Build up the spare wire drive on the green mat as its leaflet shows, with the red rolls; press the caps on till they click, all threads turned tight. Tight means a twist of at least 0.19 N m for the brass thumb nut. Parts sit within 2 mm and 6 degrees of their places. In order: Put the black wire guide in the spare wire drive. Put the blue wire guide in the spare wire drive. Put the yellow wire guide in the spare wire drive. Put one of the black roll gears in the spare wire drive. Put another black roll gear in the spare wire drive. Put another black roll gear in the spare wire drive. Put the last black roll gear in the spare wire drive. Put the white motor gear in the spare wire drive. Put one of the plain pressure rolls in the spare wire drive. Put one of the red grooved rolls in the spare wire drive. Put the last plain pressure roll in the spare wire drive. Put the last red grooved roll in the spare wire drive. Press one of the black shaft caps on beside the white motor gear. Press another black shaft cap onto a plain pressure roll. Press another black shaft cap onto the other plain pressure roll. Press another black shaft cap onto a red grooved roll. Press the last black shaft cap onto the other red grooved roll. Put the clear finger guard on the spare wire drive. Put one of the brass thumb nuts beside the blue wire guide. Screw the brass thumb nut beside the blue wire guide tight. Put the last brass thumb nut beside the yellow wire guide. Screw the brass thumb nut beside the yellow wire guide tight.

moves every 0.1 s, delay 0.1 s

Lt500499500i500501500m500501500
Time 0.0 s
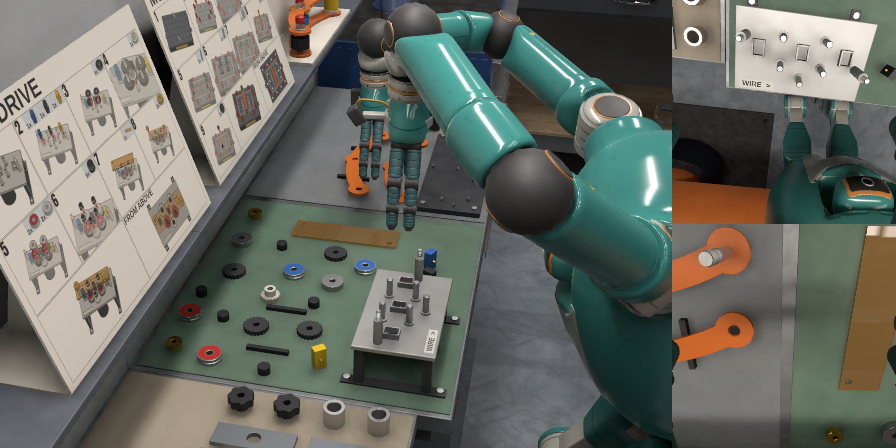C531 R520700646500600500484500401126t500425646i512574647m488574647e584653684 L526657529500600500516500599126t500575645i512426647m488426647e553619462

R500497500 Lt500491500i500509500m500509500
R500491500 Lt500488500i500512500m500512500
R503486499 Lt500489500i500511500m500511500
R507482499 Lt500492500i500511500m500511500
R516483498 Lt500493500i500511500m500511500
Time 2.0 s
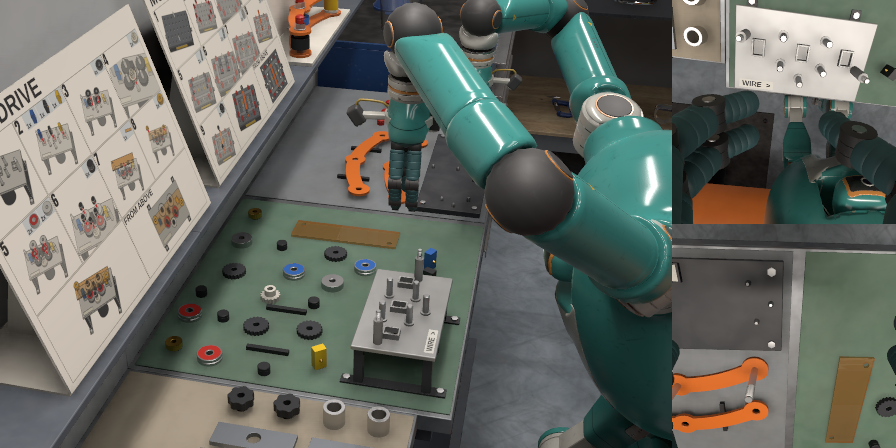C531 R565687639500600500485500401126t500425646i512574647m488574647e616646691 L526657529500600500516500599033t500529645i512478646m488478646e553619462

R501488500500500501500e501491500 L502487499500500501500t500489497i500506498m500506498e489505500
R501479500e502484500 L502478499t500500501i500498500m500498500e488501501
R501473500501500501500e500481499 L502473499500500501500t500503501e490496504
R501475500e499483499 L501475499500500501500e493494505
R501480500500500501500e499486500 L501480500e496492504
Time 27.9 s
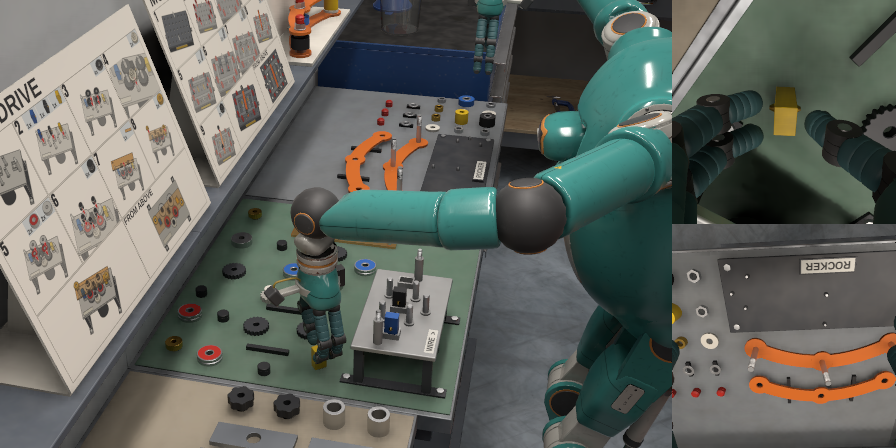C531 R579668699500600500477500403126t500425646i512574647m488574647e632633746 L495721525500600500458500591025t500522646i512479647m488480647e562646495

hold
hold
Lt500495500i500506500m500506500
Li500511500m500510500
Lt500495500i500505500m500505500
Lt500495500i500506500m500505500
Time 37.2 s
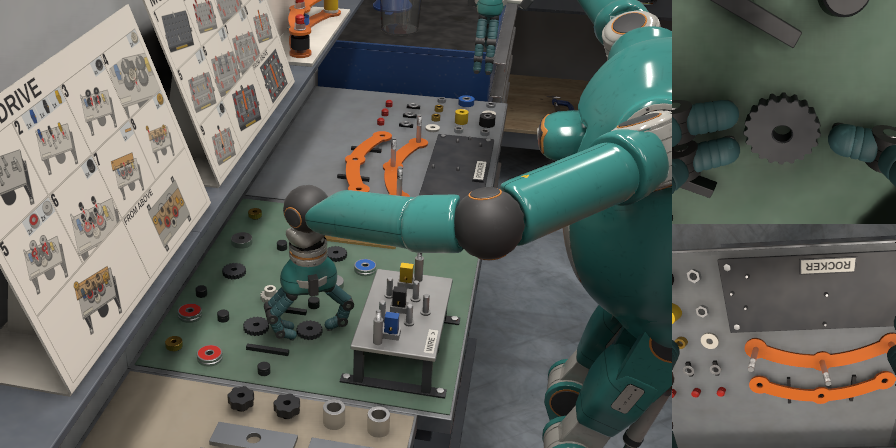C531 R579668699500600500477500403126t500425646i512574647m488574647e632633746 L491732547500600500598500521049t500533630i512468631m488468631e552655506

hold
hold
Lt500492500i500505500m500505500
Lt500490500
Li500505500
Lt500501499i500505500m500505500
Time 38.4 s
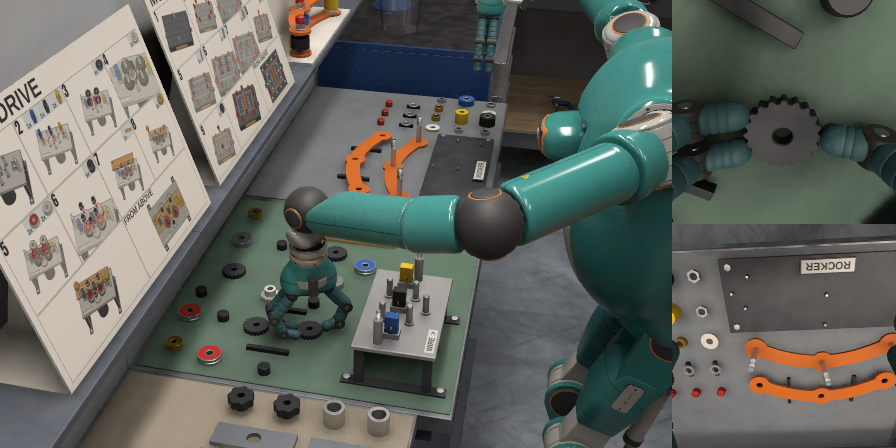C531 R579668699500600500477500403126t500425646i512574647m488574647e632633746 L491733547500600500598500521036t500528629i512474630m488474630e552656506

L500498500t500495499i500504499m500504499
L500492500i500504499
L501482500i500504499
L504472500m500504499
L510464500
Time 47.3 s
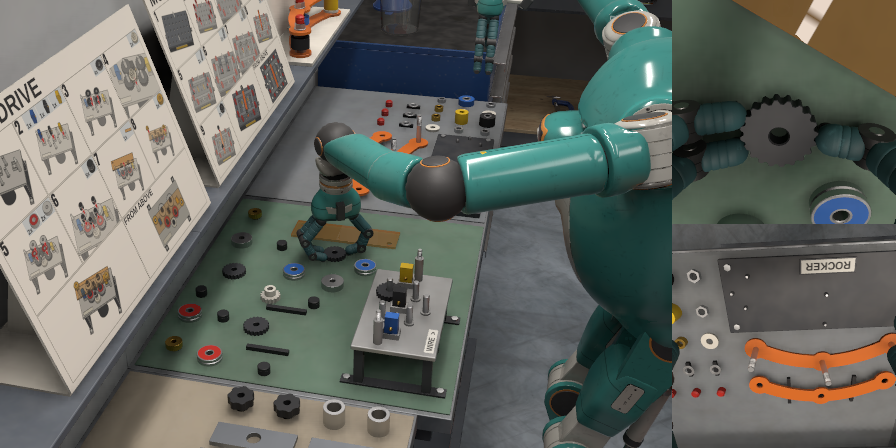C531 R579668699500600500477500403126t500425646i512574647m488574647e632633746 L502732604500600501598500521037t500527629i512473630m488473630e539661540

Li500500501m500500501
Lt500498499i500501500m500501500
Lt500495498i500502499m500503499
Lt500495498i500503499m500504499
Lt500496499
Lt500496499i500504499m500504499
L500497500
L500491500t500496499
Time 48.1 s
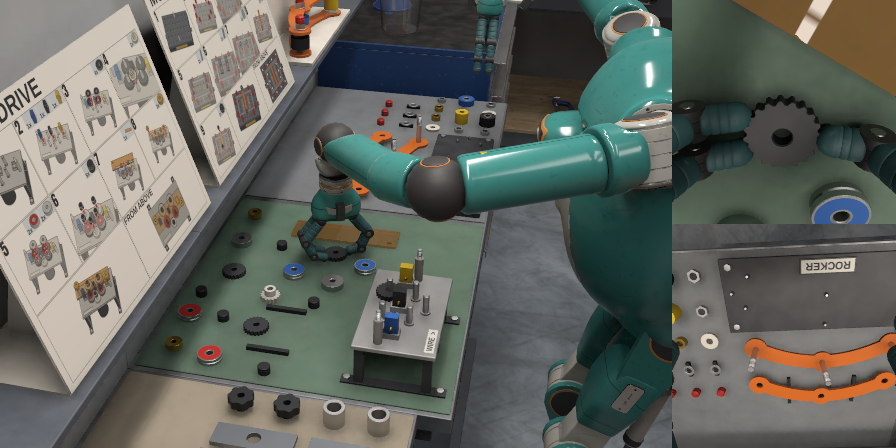C531 R579668699500600500477500403126t500425646i512574647m488574647e632633746 L502733604500600501598500521034t500526629i512475630m488475630e539661540

L501483494t500495499
L504477483i500504499m500504499e502482481
L506472470
L509468460500501500500
L511465454
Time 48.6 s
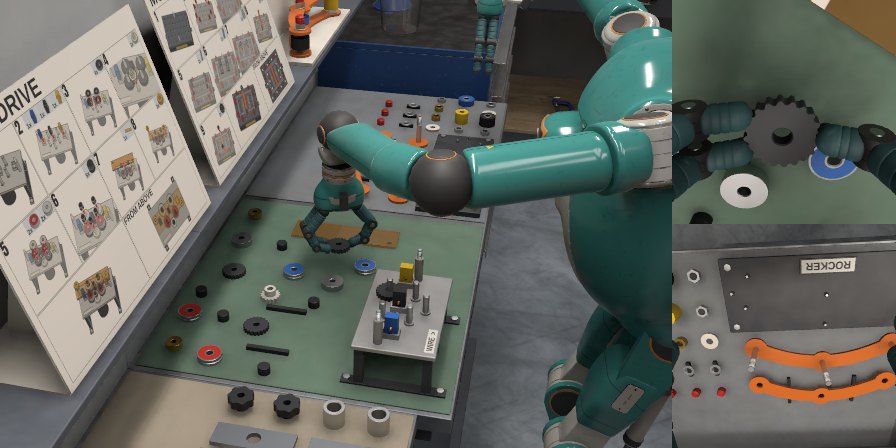C531 R579668699500600500477500403126t500425646i512574647m488574647e632633746 L504723597500600501598500521034t500526629i512475630m488475630e540654531

L512467452500501499500
L512469449500502499500
L512473447
L513479445499502500500
L514485444
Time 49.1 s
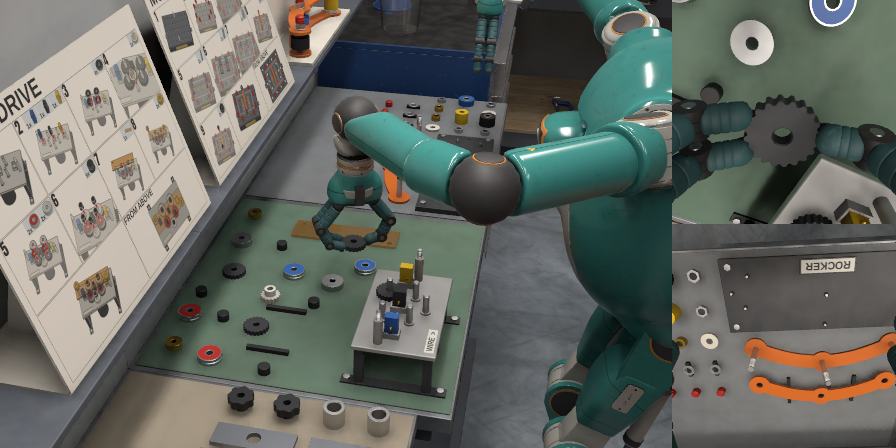C531 R579668699500600500477500403126t500425646i512574647m488574647e632633746 L510706570500600501598500518034t500526629i512475630m488475630e552643507

L514491443500501499500
L513495443500501499500
L512499448
L510501457499501500500
L507504469
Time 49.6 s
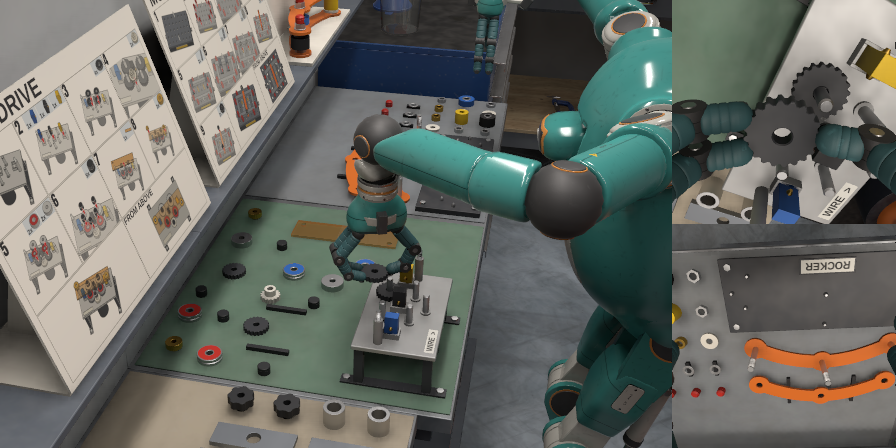C531 R579668699500600500477500403126t500425646i512574647m488574647e632633746 L517701539500600501599500516034t500526629i512475630m488475630e572636488

L504506482
L502506491
hold
hold
L500500500
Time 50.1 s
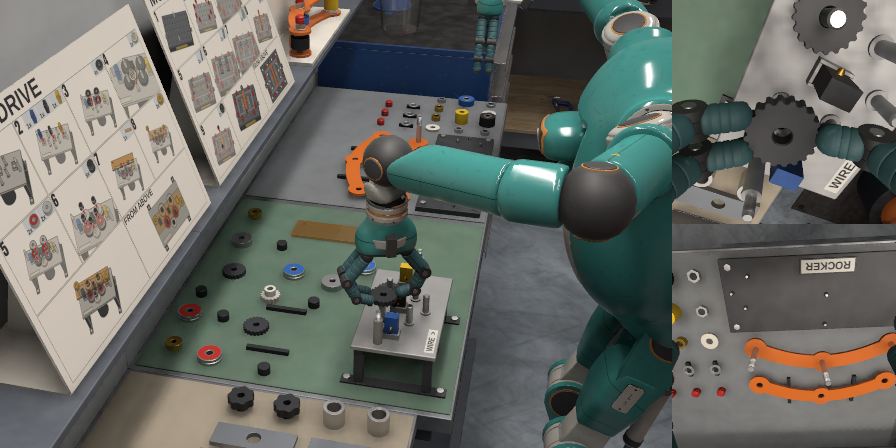C531 R579668699500600500477500403126t500425646i512574647m488574647e632633746 L520703530500600500599500515034t500526629i512475630m488475630e579634484

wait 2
L499501500
L499502501
L500503501
L500504500
L500505500
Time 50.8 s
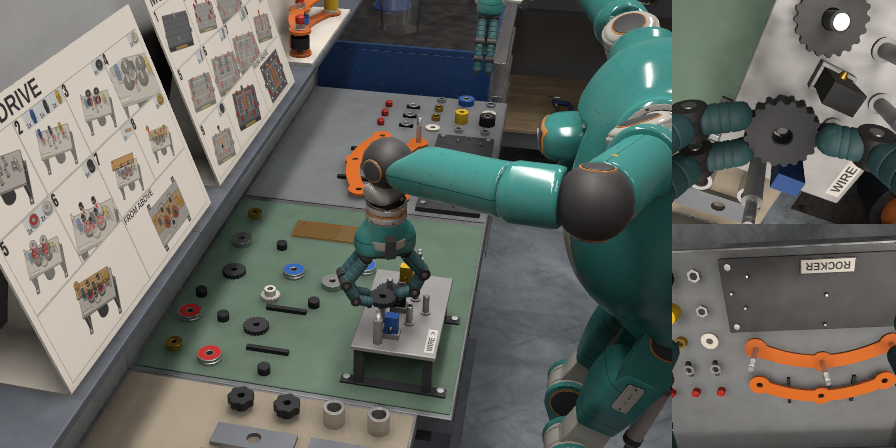C531 R579668699500600500477500403126t500425646i512574647m488574647e632633746 L519704530500600500599500515034t500526629i512475630m488475630e579635484

L500505500
L500505500
L500504500
L500504500
L500505500
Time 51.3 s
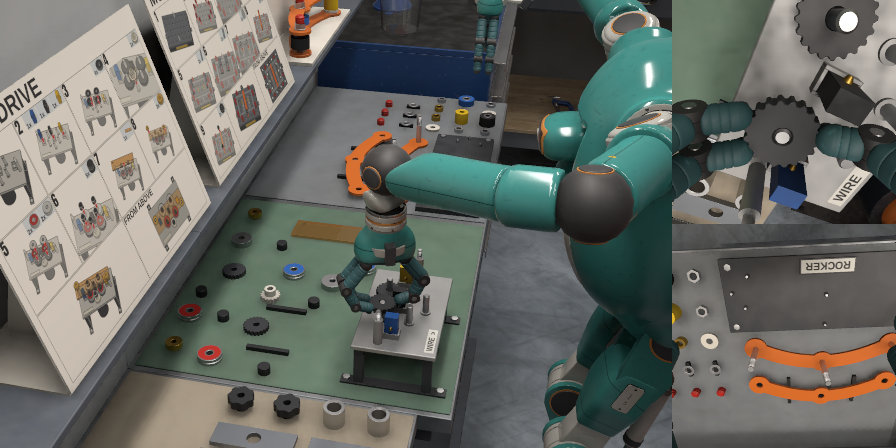C531 R579668699500600500477500403126t500425646i512574647m488574647e632633746 L519707530500600500599500515034t500526629i512475630m488475630e578636484

L500505500
L500503500
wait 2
L500500500t500496498i500503499m500503499
Lt500499500i500501500m500501500
Lt500501500i500499500m500499500
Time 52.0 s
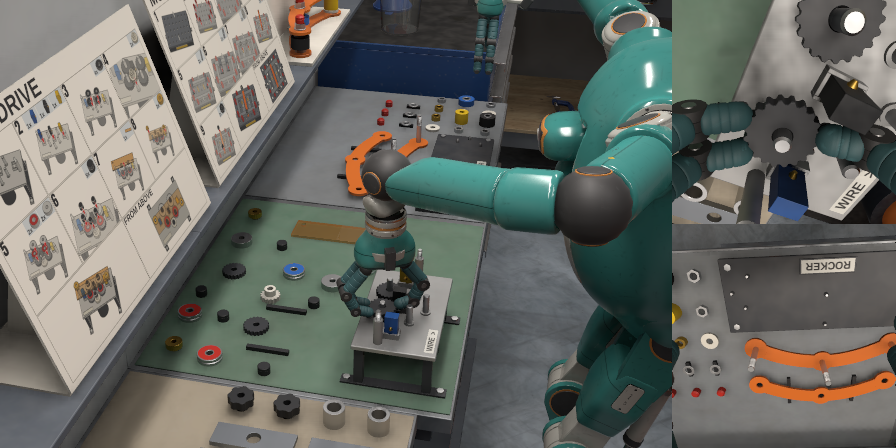C531 R579668699500600500477500403126t500425646i512574647m488574647e632633746 L519709530500600500599500515034t500526629i512475630m488475630e578636484

Lt500502500i500498500m500498500
Lt500503500i500497500m500496500
Lt500503500i500497500m500497500
hold
Lm500499500
L500499500i500499500
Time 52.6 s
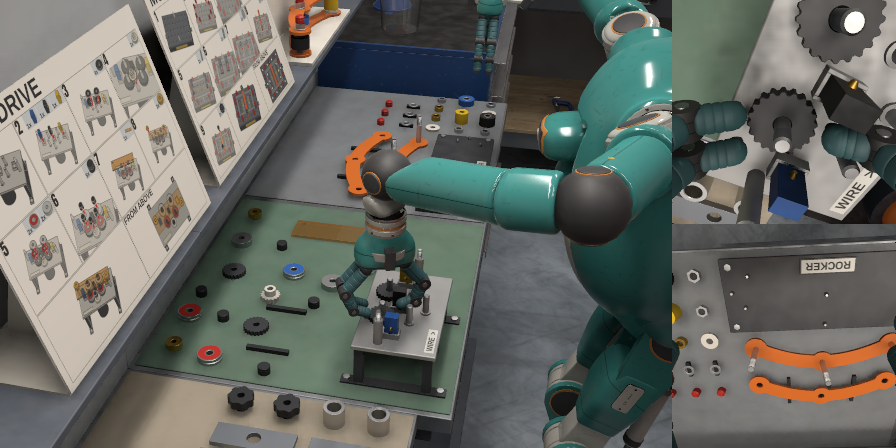C531 R579668699500600500477500403126t500425646i512574647m488574647e632633746 L519709530500600500599500515041t500530629i512472630m488472630e578636484

L500494500
L500488500
L500485500
L500486500
L500491500
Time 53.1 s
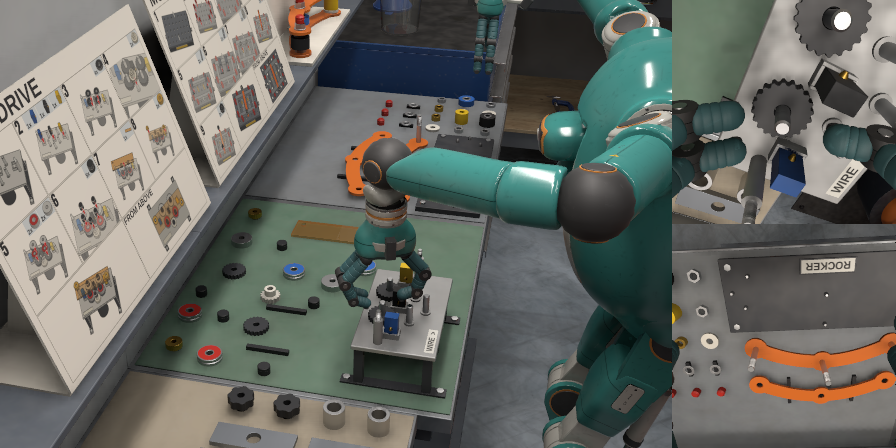C531 R579668699500600500477500403126t500425646i512574647m488574647e632633746 L519704530500600500599500515042t500530629i512471630m488471630e579635484

hold
hold
hold
L500495500501500500500t500505503i500492507m500492507
L500488501t500509511i500485516m500485516
L496483502502498499500t500516515i500486514m500486514e497494502
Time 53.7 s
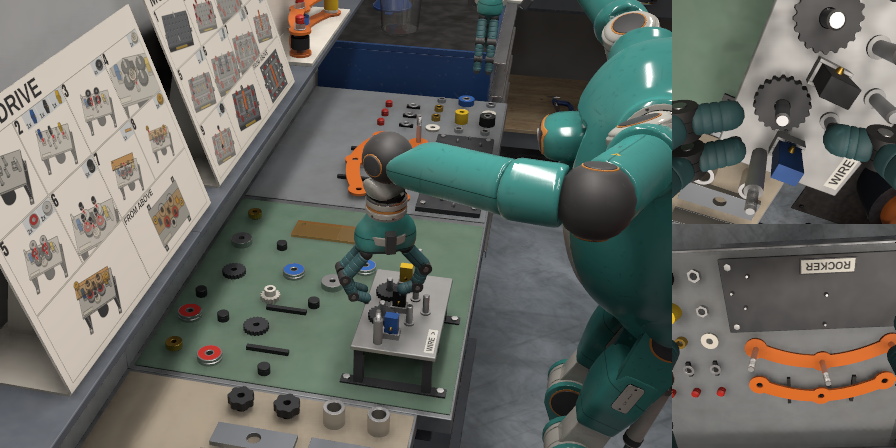C531 R579668699500600500477500403126t500425646i512574647m488574647e632633746 L519701530500600501599500515045t500531630i512469632m488470632e579634484

L490482506503496499500m500492508
L479486512504494499500i500497503m500497503
L468494518506493499500t500502502m500498501
L460503522508490500500
L456511525509487500500
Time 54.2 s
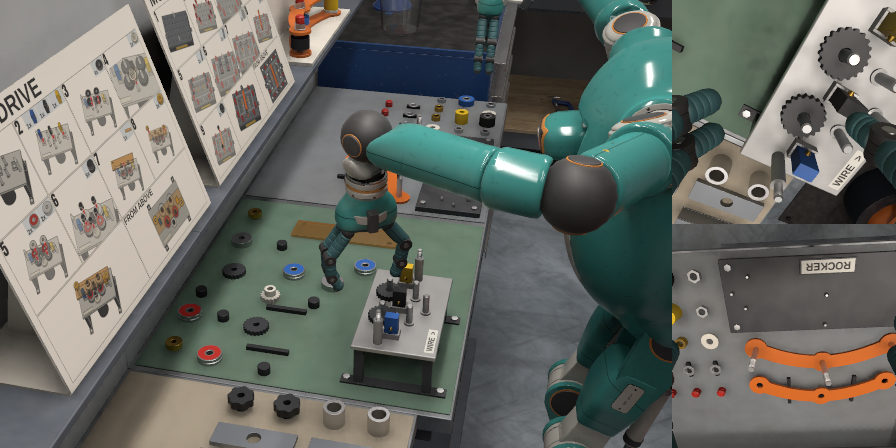C531 R579668699500600500477500403126t500425646i512574647m488574647e632633746 L510694535501600507597497524076t500547646i512454647m488454647e572635488

L457522525511486500500
L459531523511486501500
L462538520511486502500
L465540519510486503500e483523517
L468535516508489503500e485520518
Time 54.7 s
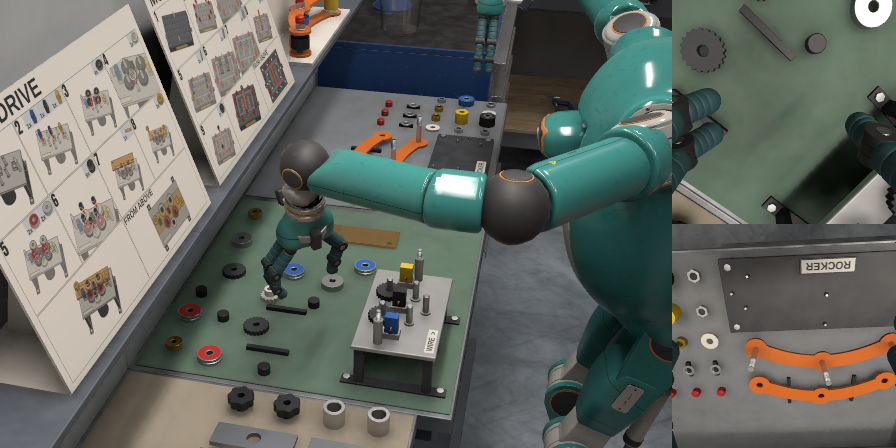C531 R579668699500600500477500403126t500425646i512574647m488574647e632633746 L488707548497596527588490546076t500547646i512454647m488454646e557646500

L471527513506492503500
L478517509503495502500
L486508505502498501500
L493502501501499501500
hold
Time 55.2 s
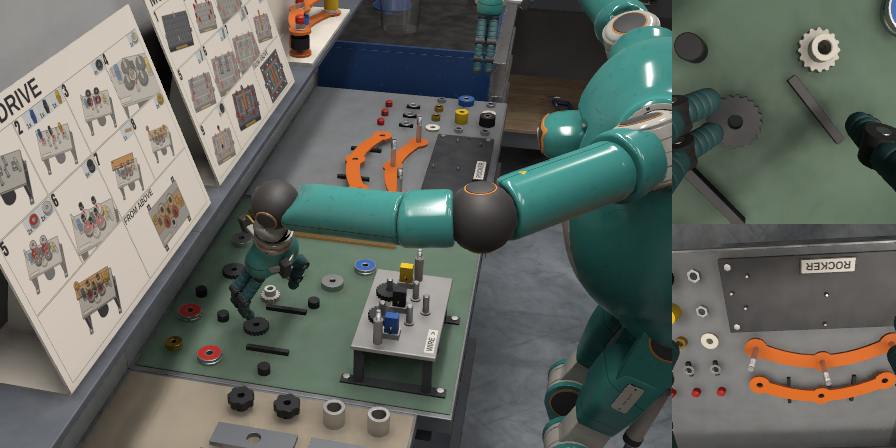C531 R579668699500600500477500403126t500425646i512574647m488574647e632633746 L474719555490593535582487556076t500547646i512454647m488454646e550655510

hold
hold
hold
L502502503
L505504505
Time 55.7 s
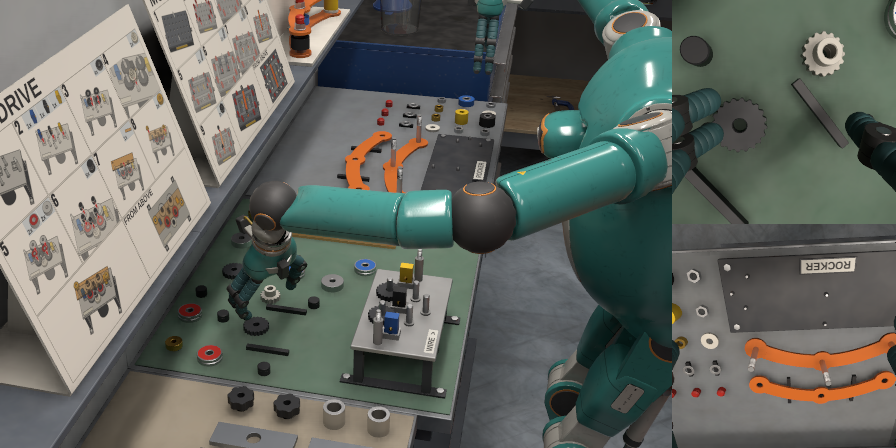C531 R579668699500600500477500403126t500425646i512574647m488574647e632633746 L473720555490593535581488557076t500547646i512454647m488454646e550655510

L507507505
L507508505
L504509503
L501508501
L500505500
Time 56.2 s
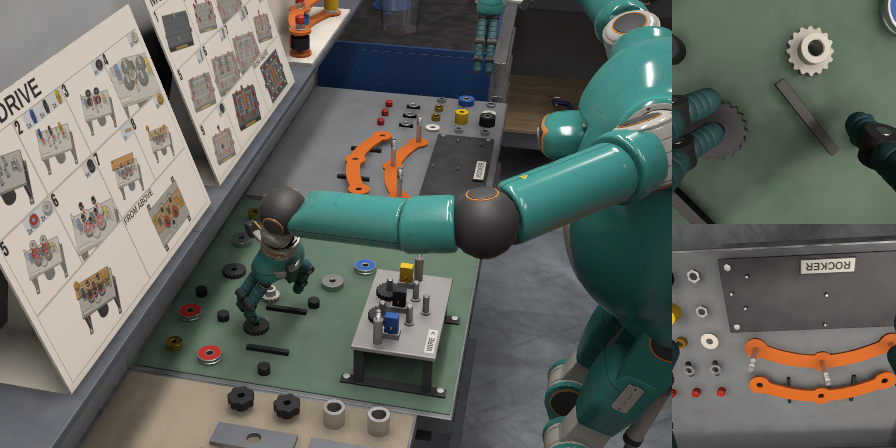C531 R579668699500600500477500403126t500425646i512574647m488574647e632633746 L476724557490593535581488557076t500547646i512454647m488454646e551656508

hold
hold
L502501500
L504501500
L509501498
L516500497500500500500
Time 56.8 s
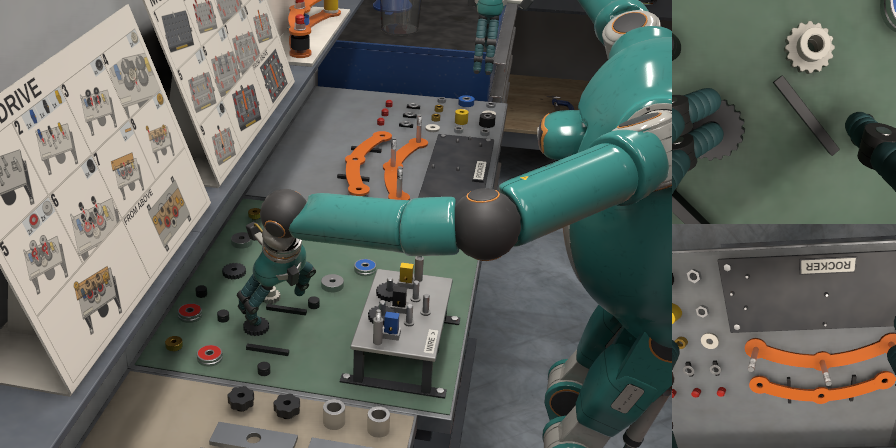C531 R579668699500600500477500403126t500425646i512574647m488574647e632633746 L477724557489593535581488557076t500547646i512454647m488454646e551657507

L522501495
L526501494
L529501494m500503501
L530501494
L528501494500500499500m500505501
